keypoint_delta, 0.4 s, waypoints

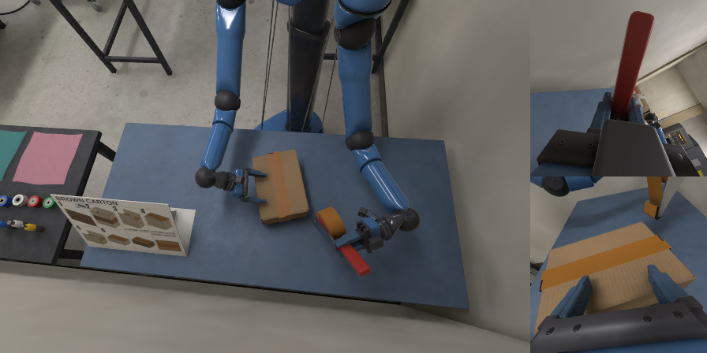R -66 945 299, 85 53 -2, -2 0 -100, 94. L 178 818 66, -93 1 -37, -26 -74 63, 26. Base. Camera 1067, -6 94 34, 100 6 0

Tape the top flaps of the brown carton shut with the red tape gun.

R501507501499502500498503500 L506498500507519483494481516 B500500500
